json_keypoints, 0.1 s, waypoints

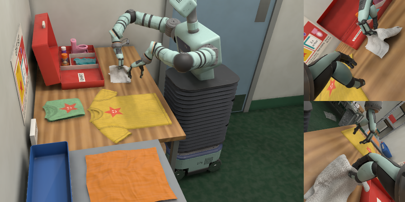R 529 -90 853, 0 0 -100, 11 99 0, 1, tips 14 35 102, 18 48 104, 3 49 104. L 485 76 871, -1 0 -100, -96 29 1, 45, tips 12 -11 104, 18 -68 105, 3 -68 105. Base. Camera 985 1469 1671, -34 -77 -55, -93 36 7
{"right": {"points": [529.5, -89.4, 973.2, 528.3, -100.0, 853.2, 530.5, -79.4, 853.2], "thumb": [13.6, 35.1, 102.4], "index": [17.6, 47.9, 104.3], "middle": [3.4, 49.0, 104.1]}, "left": {"points": [485.4, 76.1, 991.2, 453.7, 85.4, 871.3, 515.8, 66.4, 871.0], "thumb": [12.1, -10.5, 104.4], "index": [17.9, -67.9, 105.4], "middle": [3.2, -68.2, 105.4]}, "base": [0.0, 0.0, 0.000]}

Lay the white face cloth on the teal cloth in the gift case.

{"right": {"points": [529.8, -90.7, 997.8, 528.7, -100.7, 877.8, 530.8, -80.8, 877.8], "thumb": [13.7, 41.6, 100.2], "index": [17.0, 42.3, 102.2], "middle": [3.5, 46.9, 103.2]}, "left": {"points": [485.4, 76.6, 991.6, 453.6, 86.0, 871.8, 515.8, 66.9, 871.4], "thumb": [12.4, -12.0, 104.4], "index": [17.8, -68.1, 105.5], "middle": [3.3, -68.4, 105.4]}, "base": [0.3, -0.2, 0.000]}
